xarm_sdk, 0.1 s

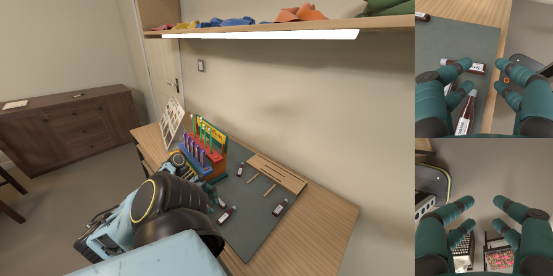R 364 -527 316, 1 -2 -100, 28 -96 2, 24, tips 19 -20 131, 19 20 131, -19 20 131, -19 -20 131. L 207 395 95, 43 -68 -60, -84 -55 1, 29, tips 18 22 131, 19 -23 131, -19 -22 131, -19 23 131. Base. Head 70 34. Camera 81 83 648, 28 78 -56, 94 -34 0
right.set_servo_cartesian([363.6, -527.0, 315.9, 178.9, -0.5, 16.0])
right.set_gripper_position(182)
right.move_thumb(18.7, -20.0, 130.7)
right.move_index(18.6, 20.1, 131.2)
right.move_middle(-18.6, 19.9, 130.9)
right.move_ring(-18.6, -20.3, 130.6)
left.set_servo_cartesian([206.7, 395.2, 95.1, 178.7, -53.4, -55.8])
left.set_gripper_position(219)
left.move_thumb(18.3, 22.3, 131.1)
left.move_index(18.6, -22.6, 130.9)
left.move_middle(-18.6, -22.4, 130.7)
left.move_ring(-18.6, 22.8, 131.3)
base.move(0.0, 0.0, 0.0)
head.move(70.2, 34.1)

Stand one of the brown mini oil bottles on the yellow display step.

right.set_servo_cartesian([363.6, -526.9, 315.9, 178.9, -0.4, 16.0])
right.set_gripper_position(184)
right.move_index(18.6, 20.2, 131.1)
right.move_ring(-18.6, -20.9, 130.6)
left.set_servo_cartesian([207.0, 414.9, 91.9, 179.4, -42.8, -61.5])
left.move_thumb(18.3, 22.2, 130.6)
left.move_index(18.6, -22.1, 130.8)
left.move_middle(-18.6, -22.1, 130.7)
